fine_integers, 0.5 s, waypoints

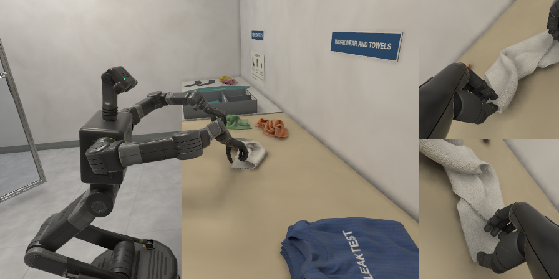R 615 25 841, 3 1 -100, 93 37 3, 36, tips 14 21 124, 21 72 125, 4 72 125, -12 73 121, -28 75 109. L 582 258 923, 17 -5 -98, -95 26 -17, 0, tips 14 -38 124, 22 -52 126, 4 -48 125, -12 -47 122, -27 -49 109. Base. Camera 371 -1199 1458, 9 92 -37, 99 -12 -6
61511,2483,84119,17535,25863,396,3618,1446,2114,12426,2102,7232,12547,401,7233,12505,-1229,7304,12145,-2778,7501,10909,58230,25752,92256,-18438,24043,-2112,0,1384,-3838,12440,2231,-5171,12612,435,-4829,12503,-1234,-4733,12206,-2711,-4869,10922,0,0,0

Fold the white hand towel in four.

61744,2473,81471,17528,25852,403,3605,1457,2090,12427,2099,7238,12544,400,7315,12507,-1232,7295,12147,-2772,7486,10908,58223,25752,92261,-18429,24047,-2099,0,1940,-7362,10632,1834,-2880,11512,494,-3957,12003,-1231,-4808,12199,-2704,-4866,10923,-4,-3,6
